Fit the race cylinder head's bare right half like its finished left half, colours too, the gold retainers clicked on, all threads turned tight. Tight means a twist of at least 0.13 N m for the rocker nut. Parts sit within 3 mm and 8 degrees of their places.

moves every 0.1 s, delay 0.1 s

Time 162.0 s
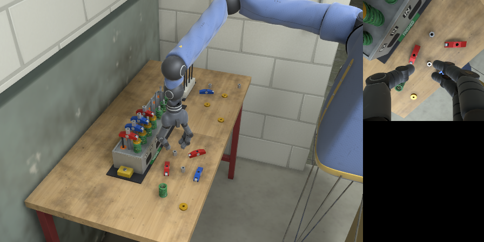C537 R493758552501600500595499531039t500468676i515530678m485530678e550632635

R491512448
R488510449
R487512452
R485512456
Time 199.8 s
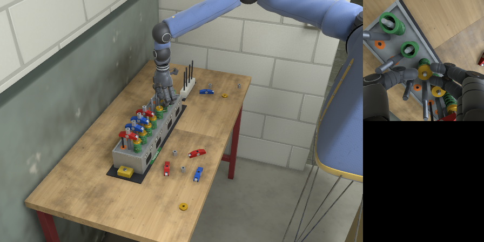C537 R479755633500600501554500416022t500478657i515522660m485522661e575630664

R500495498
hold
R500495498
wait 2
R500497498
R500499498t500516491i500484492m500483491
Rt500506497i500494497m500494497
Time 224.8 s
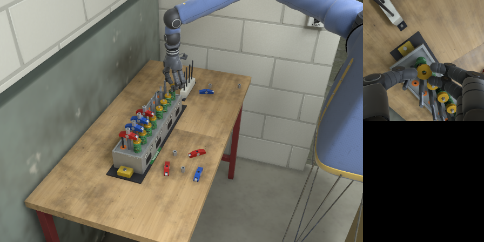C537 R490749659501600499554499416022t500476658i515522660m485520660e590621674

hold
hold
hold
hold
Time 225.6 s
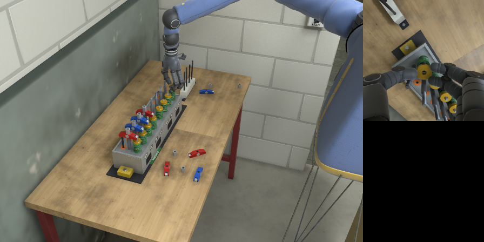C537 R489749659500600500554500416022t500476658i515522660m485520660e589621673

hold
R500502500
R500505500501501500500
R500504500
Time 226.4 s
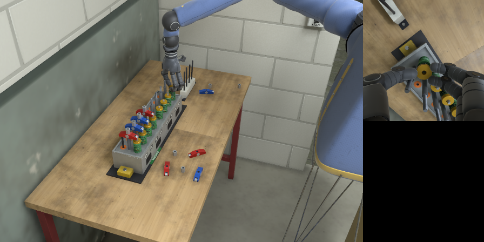C537 R488752660500600501553500415022t500476658i515522660m485520660e588623673

hold
hold
hold
R501501499t500504498i500494497
R501504499t500504499
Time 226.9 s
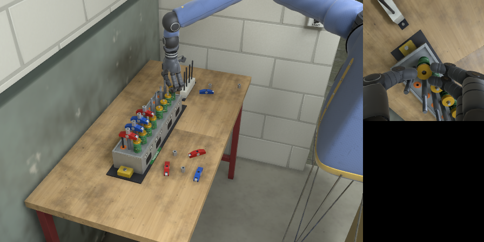C537 R488753660500600501553501415022t500476658i515522660m485520660e588622673

R501505499t500503499i500495498m500496499
R501504499t500503499i500496498m500497499
R501502499t500501500i500499500m500499500
Rt500499500i500501500m500501500
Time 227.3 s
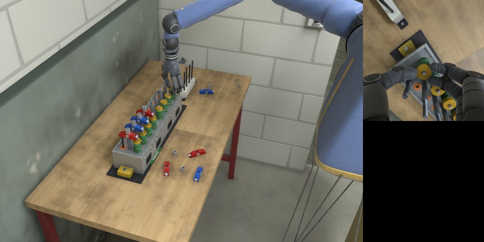C537 R489755660500600501553500415023t500476659i515522660m485520660e588624673

Rt500498500i500502500m500502500
Rt500497500i500503500m500504500
Rt500497500i500503500
hold
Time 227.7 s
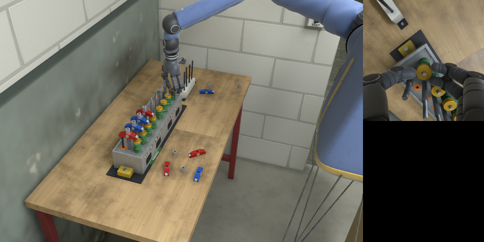C537 R489755660500600501553501415028t500473659i515525660m485523660e588624673

Rm500503500
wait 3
R501497498
R501495498t500506500i500495500m500495500
hold
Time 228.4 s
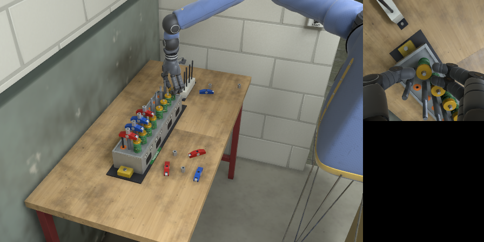C537 R489755660500600501553501415032t500471659i515526660m485526660e588624673

Rt500506500i500495500m500495500
Rt500499500i500495500m500495500
Ri500499500m500495500
Ri500499499m500499499
Rt500508496i500494497m500494497
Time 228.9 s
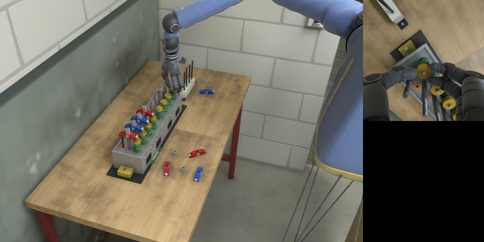C537 R489754660500600501553501415023t500475659i515522661m485520661e588624673

Rt500516492i500488494m500489494
R500499499t500514493m500490495
R501502499t500516491i500486493m500488493
R501506499t500516491i500485493m500487493
R501510499t500519490i500483492m500485492
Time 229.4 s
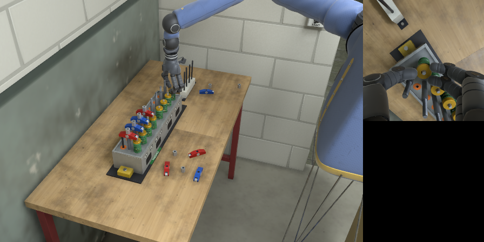C537 R489755660500600501553501415022t500476658i515522660m485520660e588624673

R501513499t500520488i500481490m500483491
R501515499t500522487m500482490
R501516499t500522488m500482491
hold
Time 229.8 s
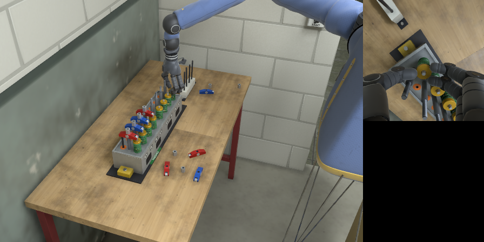C537 R489755660500600501553501415023t500476657i515522659m485520659e587625672

hold
R501510499
R501504499
R501500499
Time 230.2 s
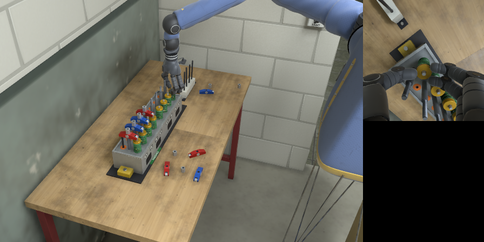C537 R489755660500600501553501415023t500476657i515522659m485520659e587625672

R501496499
R501495499
hold
R501495498
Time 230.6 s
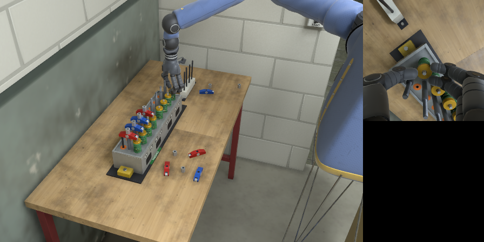C537 R489755660500600501553500415022t500477658i515523660m485521660e588624673

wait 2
R501497499
R501498499t500515491i500485493m500486493
Rt500505497i500495498m500495498
Rt500499500i500501500m500501500
Rt500498500i500502500m500502500
Rt500496500i500504500m500504500
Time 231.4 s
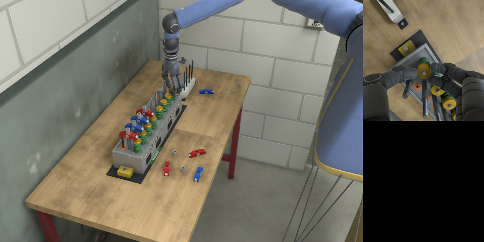C537 R489755660500600501553501415023t500476659i515523661m485521661e588624673

R501499498t500496500m500504500
Rt500498500i500502500
Rm500502499
R500497499t500501500i500499499m500500499
R501490499
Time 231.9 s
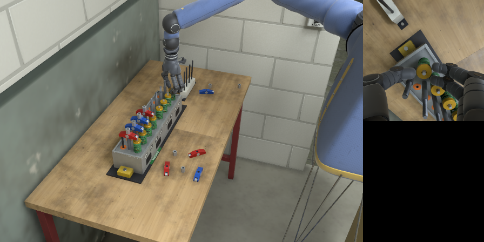C537 R489755660500600501553501415030t500473659i515526661m485525661e588624673

R502483501
R507482515500502500500e507492504
R512484531500505500500e513493508
R515488542500508500500
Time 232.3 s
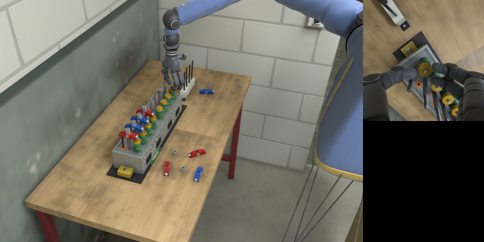C537 R490750663500600501552501415029t500474658i515525660m485525660e590621674

R516492545500510500500
R516494545500510500500
R516495544500510500500
R516496543500510500500e510503506
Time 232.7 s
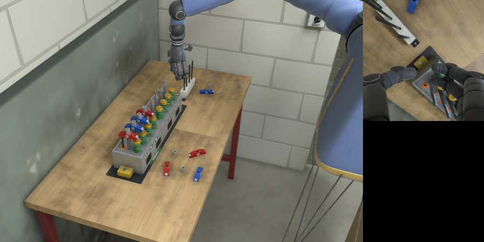C537 R496746682500600500541500409029t500474659i515525660m485525660e599620679

R515498539500508500500
R511500529501505500500
R508503519501503500500
R504502508
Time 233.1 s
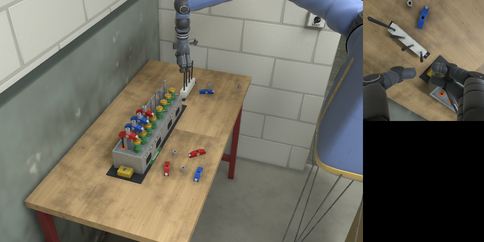C537 R502746698500600500530500405028t500474659i515525660m485525660e605621682

hold
hold
hold
hold
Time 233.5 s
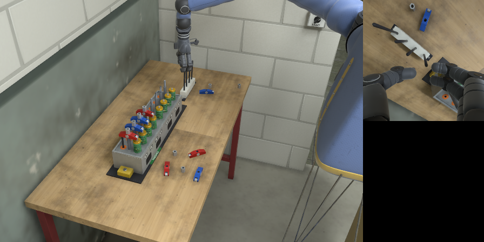C537 R503747701500600500528500404028t500474659i515525660m485525660e605622683

hold
hold
R502498498
hold
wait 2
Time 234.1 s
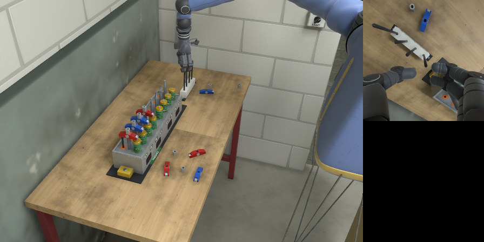C537 R504747701500600500528500404028t500474659i515525660m485525660e606622683

R500504497501500498500t500505500i500495500m500495500
R500510496501500497500
R500514495501500497500i500495500m500495500
R501514496502500498500t500503500i500495500m500495500
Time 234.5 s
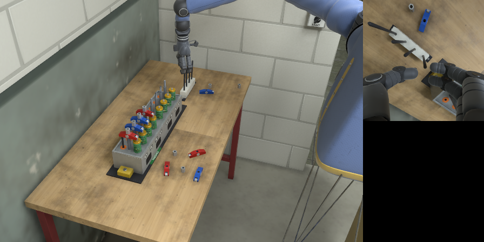C537 R504750700503600501528500404020t500478658i515521660m485521660e603623682

R501512497
R502508498t500499500i500500501m500499500
R501503499500500500500t500502499i500497499m500497499
Rt500502500i500499500m500499500
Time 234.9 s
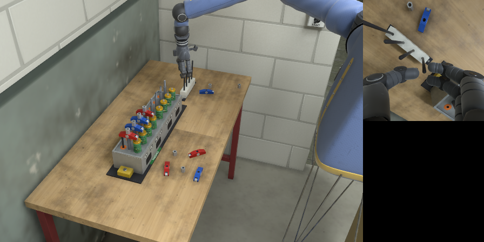C537 R504755700504600502528501404016t500479659i515518660m485517660e600626681

R500498498t500503499i500497499m500497499
Rt500501500i500501500m500501500
Ri500501500
R501498498
Rt500504500i500496500m500496500
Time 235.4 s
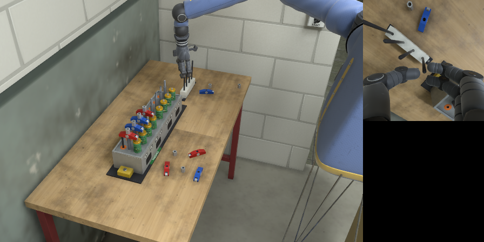C537 R504756700504600502528501404013t500482658i515517660m485517660e600626680

Rt500505500
R500498498i500495500
Rt500504500i500495500m500496500
Rt500503500i500495500m500496500
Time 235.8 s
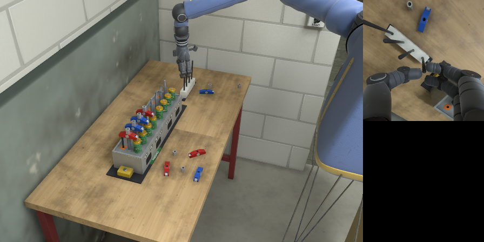C537 R504756700504600502528501404005t500486658i515513660m485513660e600626680

Rt500503500i500495500m500496500
Rt500498500i500501500m500496500
Rt500501499i500499499m500500499
Rt500503498i500497498m500500499
Rt500504498i500496498m500500499
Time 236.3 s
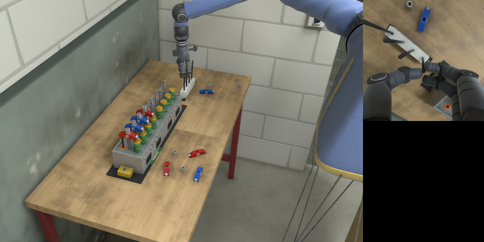C537 R504756700504600502528501404000t500487658i515511660m485508659e600626680

hold
Rt500504498i500495498m500498500
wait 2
R501489498
R500478499i500494497
R497467500500501500500
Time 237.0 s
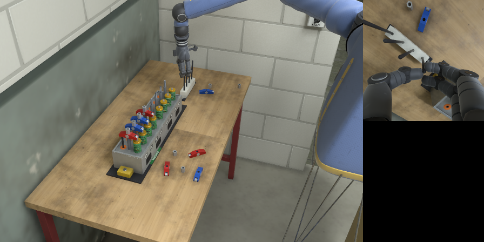C537 R504754700504600502529501404000t500488658i515511661m485507659e600626681

R491461500t500503499i500495498e489483492
R477461498500503499500
R464467494500506499500t500504498i500494497
R459474484500508499500
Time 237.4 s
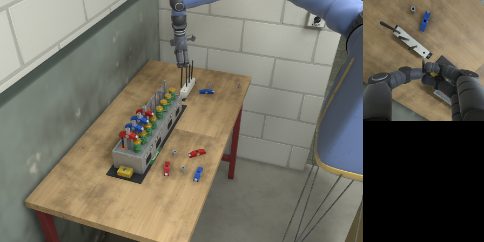C537 R499739700504600502526501404000t500488658i515511661m485507659e597618678

R461479476500508500500m500499500
R466482468500509500500
R470484462500510500500e466493471
R473487458500510500500e468492471
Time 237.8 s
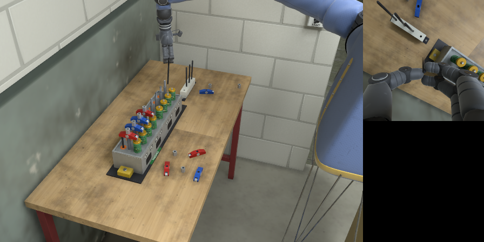C537 R481731692505600500514500401000t500489658i515511661m485506659e582617667

R475488455500510500500e471500474
R478493453499510500500e474501476
R480495452499510500500e476497476
R483497451499510500500e480499479
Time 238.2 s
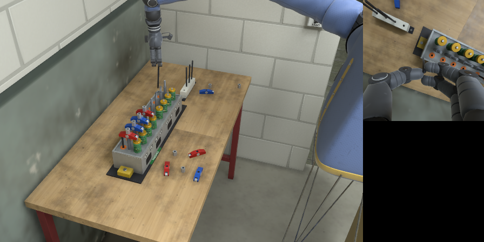C537 R470726673505600499498499400000t500489658i515511661m485506659e571613658

R485497450500510500500
R488498450500510500500
R490500449499509500500e485499482
R493501451499507500500e487496483
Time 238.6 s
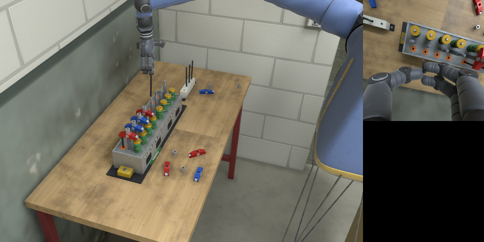C537 R462726652505600498483499401000t500489658i515511661m485506659e565612651

R496501454499506500500e489502487
R499503464499504500500t500503499
R501503476499502500500
R502500487t500501500i500495498m500502501
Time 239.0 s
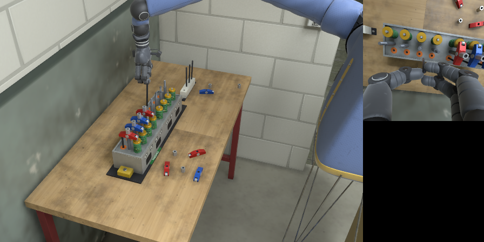C537 R459728634505600497474498403000t500489658i515511661m485506659e561610646

hold
hold
hold
R499501494500501499500
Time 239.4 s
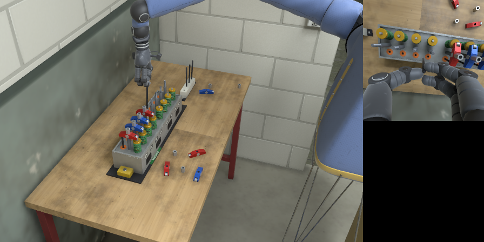C537 R459728631504600496474498404000t500488659i515510661m485507659e561611646

R497503490500501498500t500502499
R496504487501500497500
R496504487501500497500i500495497
R497505489501500497500
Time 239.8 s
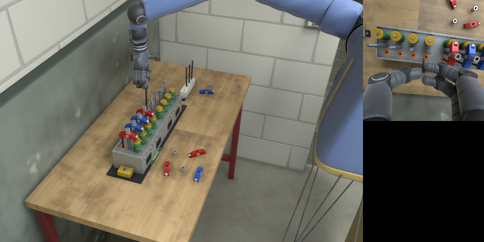C537 R458730628507600496473498404000t500488659i515510661m485508659e557612642

R499506493m500499500
R500504495
R501501498
R501501499
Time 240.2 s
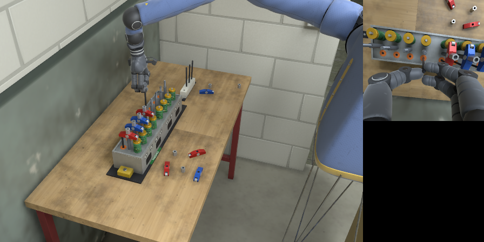C537 R457733625510599497473500404000t500488659i515510661m485507659e554614638

R501503498t500503499
R501503498
R501503498t500503498m500500499
R501502499
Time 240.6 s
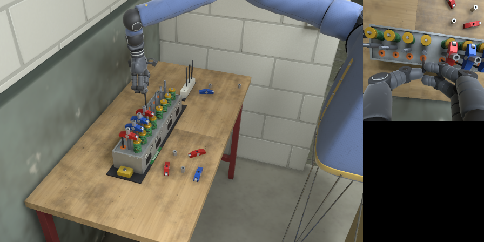C537 R457734624510599497473500404000t500489659i515510661m485507659e554615638

hold
hold
hold
R501507498
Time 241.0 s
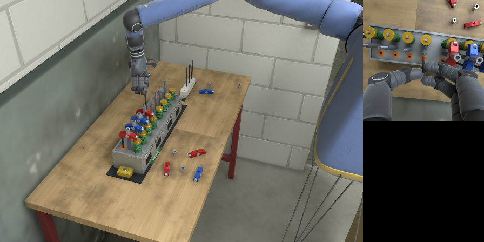C537 R457735625510599497473500404000t500489659i515510661m485507658e553616638

R501517498
R501522499
R501521499
R501520499
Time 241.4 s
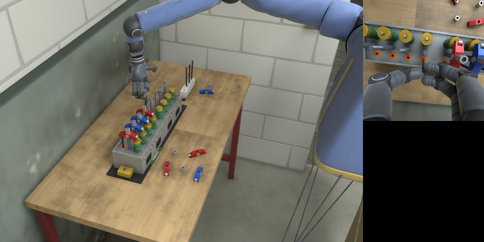C537 R457743625510599497473500404000t500488659i515510661m485507658e552620638

R501520499
R501520499
R502520498e493516491
R501513498e495511492
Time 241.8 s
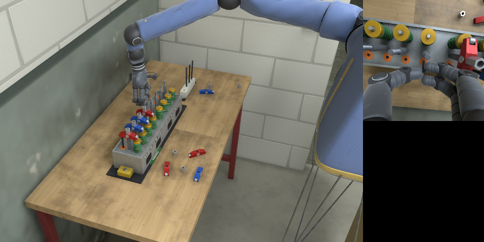C537 R457753625510599497473500404000t500489659i515510661m485507658e551626637

R500505498t500502499i500496497e496508494
R502503498t500501500i500499499e497508495
Rt500499500i500501500m500501500e496504494
Rt500497500i500502500m500503500
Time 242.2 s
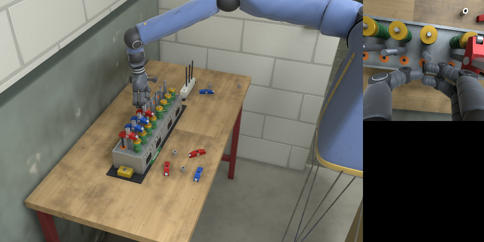C537 R457755625510599497473500404000t500488659i515511661m485507658e551628636

Rt500496500i500503500m500504500
Rt500495500i500504500m500505500
Rt500495500i500506500m500508501
hold
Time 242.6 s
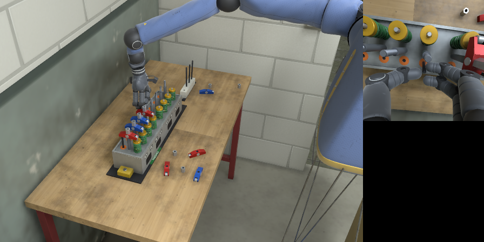C537 R457756625510599497473500404006t500484659i515514661m485511658e551629636

Ri500503499m500505501
hold
hold
hold
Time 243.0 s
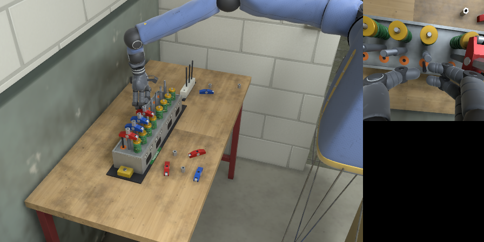C537 R457756625510599497473500404013t500481659i515518660m485517660e551628636

hold
R501488499t500494500i500506500m500507501
R502476500500501500500t500493500i500507500
R504463505500503500500m500506500
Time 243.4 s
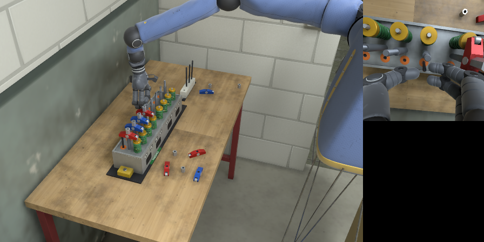C537 R457753625510599497473500404019t500479659i515520660m485520660e551628636

R509458512500505500500e507474509
R517464526500509500500e515472518
R524478538500513500500e523483527
R529492546501516500500e528499533
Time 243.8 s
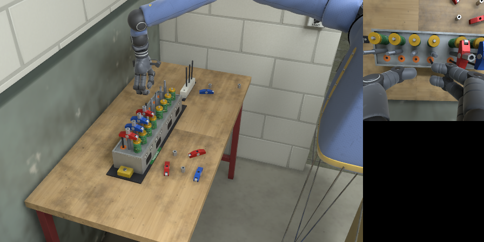C537 R462738633509600497463500407027t500474659i515525660m485524660e557615644

R528492549501517501500e530501534
R529498547501519501500e530505532
R528500545501520501500e530508529
R527500545501521501500e529508527
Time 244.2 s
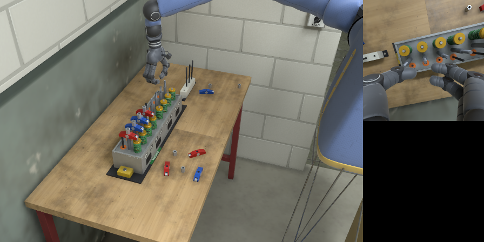C537 R474736654506600496439500421028t500474659i515525660m485524660e572614660

R528501546501521501500e529509526
R528503547502521501500e529509523
R529506546502521501500e527512520
R528505546502521501500e527512519
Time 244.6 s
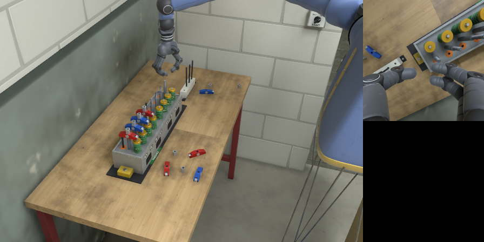C537 R486738675503600496417500444028t500474659i515525660m485524660e586616672

R527503546502520501500e524509516
R528508545502519500500e521512514
R527508546502518500500e520511512
R526509543502515500500e517511510
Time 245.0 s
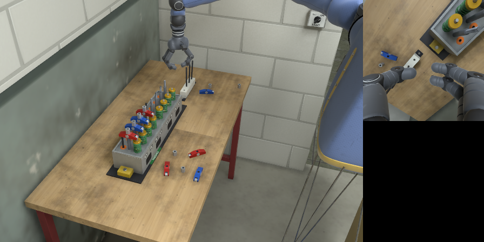C537 R497741693501600498405500468028t500474659i515525660m485524660e600619680

R526510541502513500500e515513508
R519507532501509500500e509509505
R514507520501505500500e502510502
R506502509501502500500e498506500
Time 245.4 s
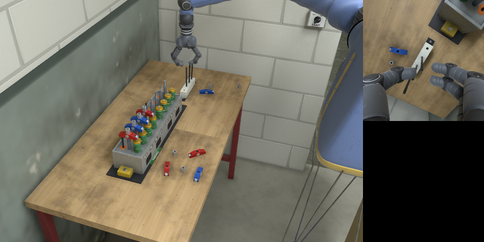C537 R508746712500600499401500488028t500474659i515525660m485524660e608623684

hold
hold
hold
R501503500498500500500t500506500i500496500m500496500
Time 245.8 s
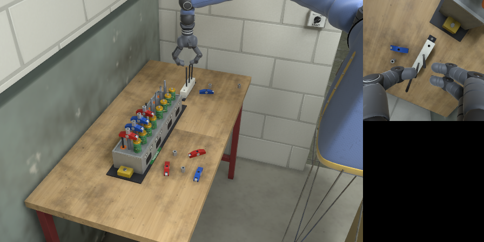C537 R509747713500600500401500489028t500474659i515525660m485524660e609623685

R500509501496500500500t500507500i500495500m500495500
R499514502495500500500i500495500
R499515501495500500500i500495500m500495500
R500513499t500499499i500499499m500499499
